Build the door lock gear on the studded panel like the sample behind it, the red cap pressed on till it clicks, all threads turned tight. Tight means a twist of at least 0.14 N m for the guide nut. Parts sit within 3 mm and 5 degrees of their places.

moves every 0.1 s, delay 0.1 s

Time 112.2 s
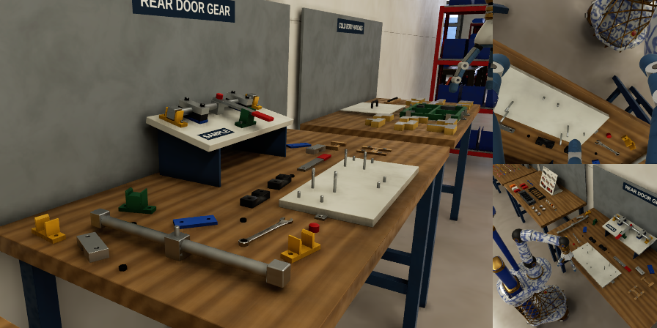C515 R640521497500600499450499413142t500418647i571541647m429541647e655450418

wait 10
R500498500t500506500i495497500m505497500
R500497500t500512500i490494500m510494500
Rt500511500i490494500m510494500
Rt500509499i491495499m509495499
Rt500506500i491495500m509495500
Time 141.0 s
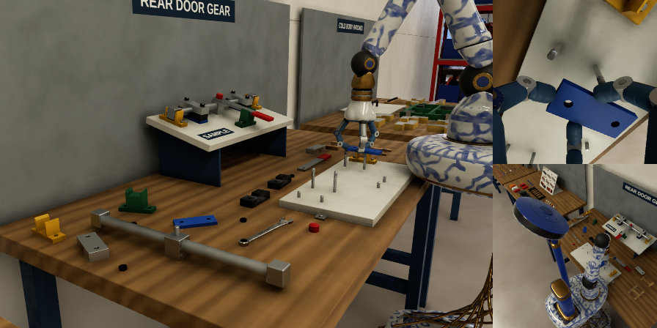C515 R581572556500600499585500448044t500470633i526514633m474514633e629444561

R492500524
R492501523500500499500
R495503516500500499500m508499497
R497506508
R499507503
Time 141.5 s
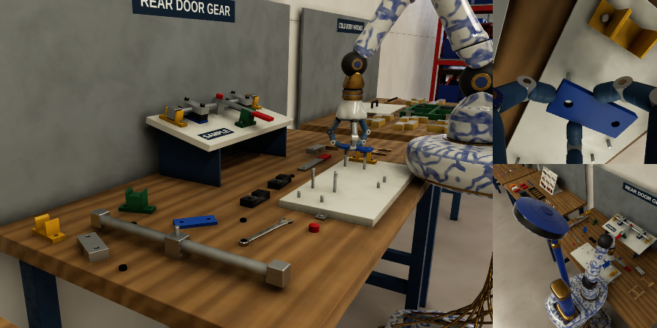C515 R578574565502600499585498447044t500470633i526514633m474515633e626446565

R500507501
Ri492498497
hold
hold
R500510500
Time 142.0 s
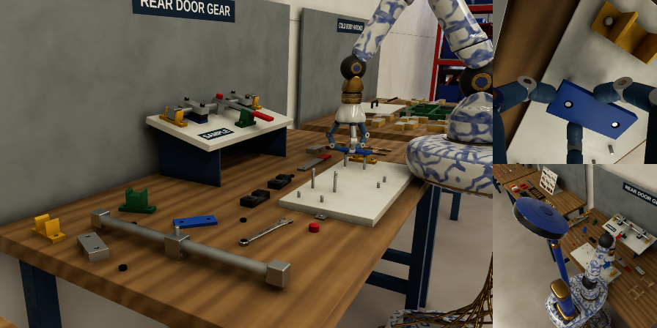C515 R578576565501600499585498447043t500471633i526514633m474515633e624447566

R500521500
R500524501
R501522501
R501516500
R501511500
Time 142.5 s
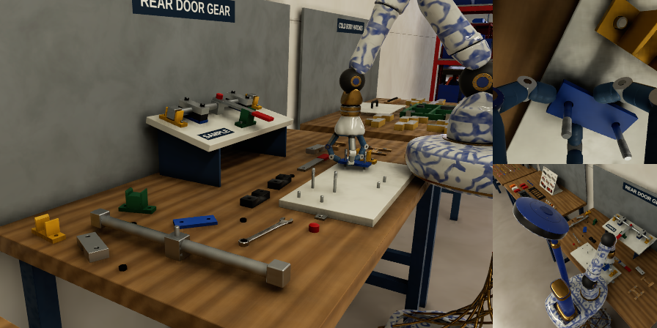C515 R578587565502600499585498447044t500471633i526515633m474515633e616453568

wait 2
R500500501
hold
Rt500501499i494498497m506498498
Rt500501500i498499500m502499500
Rt500499500i501500500m499500500
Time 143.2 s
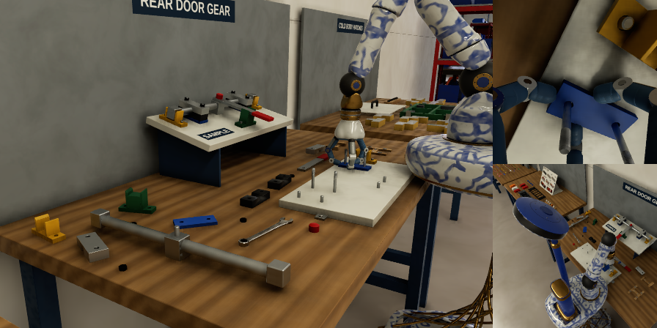C515 R578588565502600499585498447044t500471632i525515633m474515633e615453568

Rt500499500i501501500m499501500
R500500500t500498500i502501500m499501500
Rt500497501i503502501m499501501
Rt500495503i505503505m496503505
Rt500496504i506503506m496504506
Rt500496503i506503506m495504506
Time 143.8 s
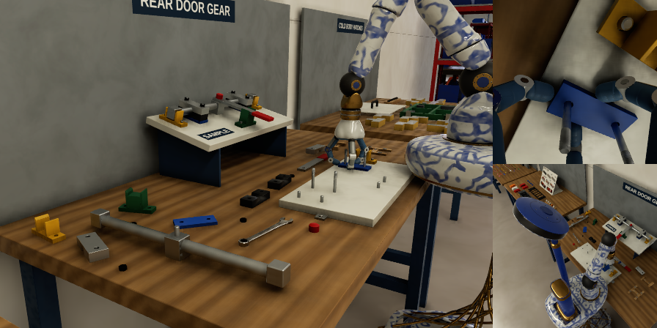C515 R578587565501600499585498447050t500466634i528516634m471516635e615453568

Ri506504505m495504505
Ri506504504m494504504
Rt500499500i507504504m494504504
Rt500500498m493505503
R501503500t500501497i508504503
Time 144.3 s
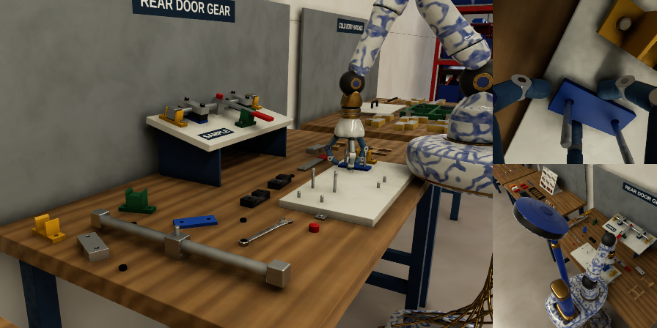C515 R578587565501600499585498447053t500464636i529517637m471517637e616453568

R501502500t500501500i508504503m492505503
R501501500t500500503i508504503
R500498500i507504503
R500487500
R500475500i502502501m499500500
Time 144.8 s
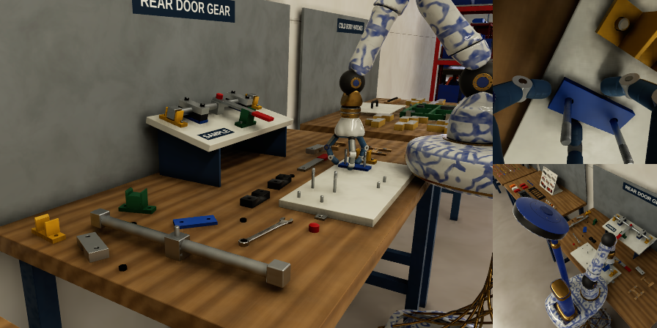C515 R578585565502600499585498447063t500464637i536520640m464521640e618451568

R500464500i496498498m504497498
R500460500i495497497m505497497
R500467500i495497498
R500479500i497498499
R500490500
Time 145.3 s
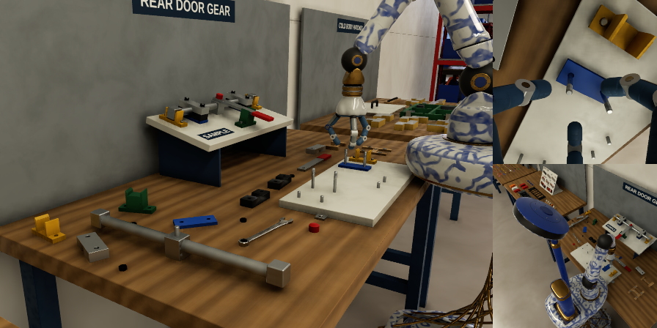C515 R578568565501600499585499447057t500465637i532519638m468519637e631444564

hold
hold
R500500500
hold
B500502500
B499506500
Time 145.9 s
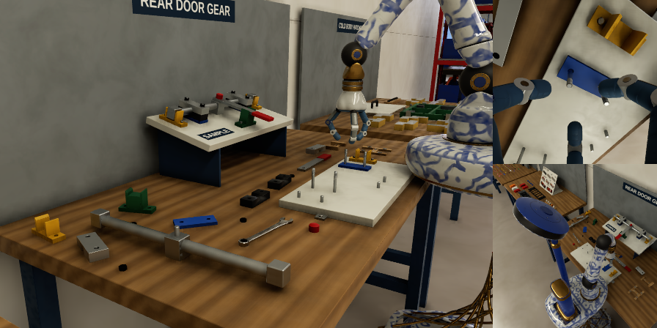C515 R578566565501600499585498447057t500464637i531518638m468518637e631444564

B499512500
R500500499 B498517500
B497521501
B496525501
B496529500
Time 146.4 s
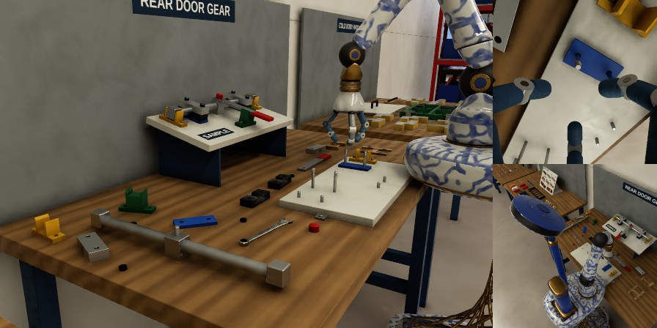C515 R573567555501600499585498447057t500464637i531518638m468518637e627444555

B496533500
B496537501
B495540501
B495542501
B494545501
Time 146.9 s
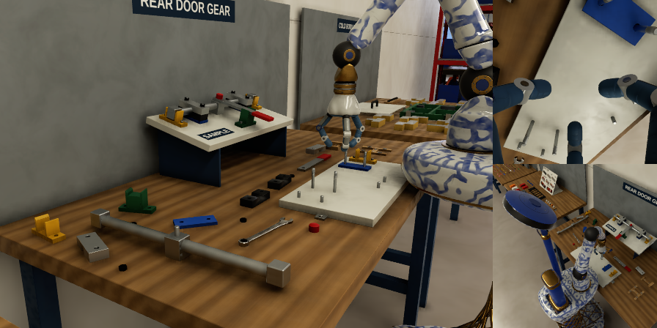C515 R565567538501600499585498447057t500464637i531518638m468518637e619444537

B494547501
B494548500
B494549500
B494550501
B494550501
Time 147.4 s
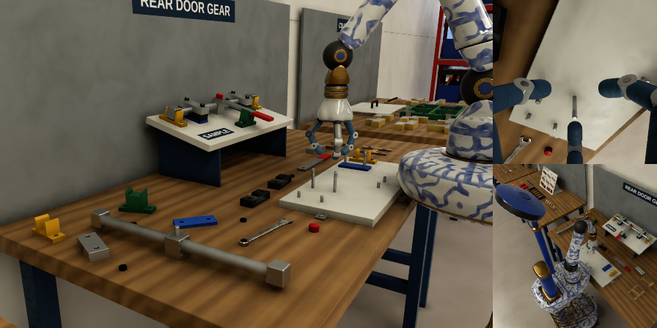C515 R554567513501600499585498447057t500464637i531518638m468518637e608444513

B494549501
B494548501
B494546501
B494545501
B494543500
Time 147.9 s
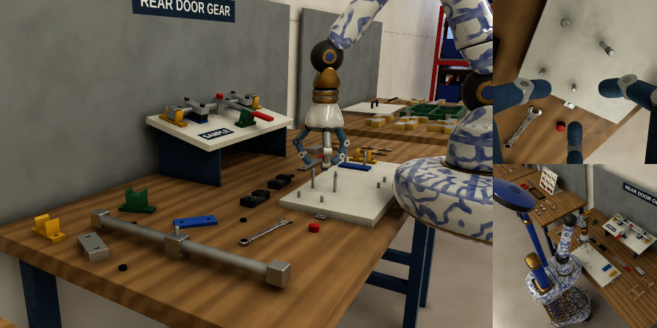C515 R543567490502600499585498448057t500464637i531518638m468518637e597444489

B495540500
B495536501
B496533501
B496529500
B497525500
